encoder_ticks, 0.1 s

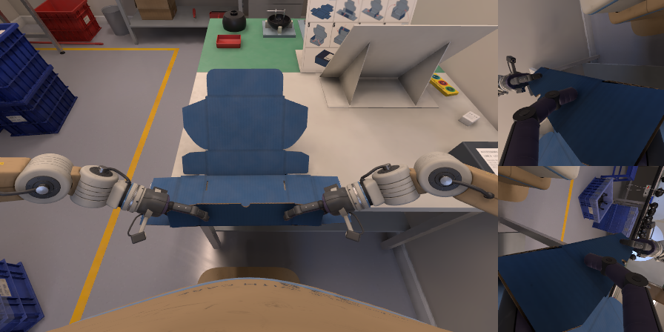R joints 41 53 -66 113 -46 11 30, 273 -100 837, -10 83 -55, -18 52 83, 14, tips 0 -19 144, 0 11 142. L joints 74 55 -115 115 -16 16 38, 271 113 838, -8 -83 -55, 17 53 -83, 14, tips 0 19 144, 0 -12 142. Torso joints 481. Base. Head 0 56. Camera 92 0 1338, 56 0 -83, 0 -100 0
2518,2646,1293,3328,1525,2178,2393,14,0,-19,144,0,11,142,2895,2677,734,3358,1867,2225,2486,14,0,19,144,0,-12,142,481,0,0,2048,2048,2686

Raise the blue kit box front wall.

2574,2587,1302,3248,1438,2211,2578,29,0,-28,144,0,23,144,2915,2626,770,3280,1798,2294,2692,29,0,28,144,0,-24,144,480,0,0,2048,2049,2686
